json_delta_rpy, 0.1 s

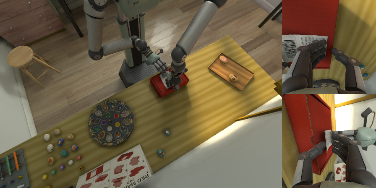R 439 -24 108, 91 24 -34, 36 -1 93, 17, tips 0 -18 145, 23 15 147, 0 17 146, -23 15 146. L 560 -23 94, 10 0 -100, 100 1 10, 14, tips 0 16 145, 23 -15 146, 0 -15 147, -23 -15 147. Base. Camera 799 -362 976, -31 13 -94, 48 88 -4

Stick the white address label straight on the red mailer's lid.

{"right": {"position": {"x": -0.7, "y": 0.3, "z": -0.2}}, "left": {"grip": 0.16}}
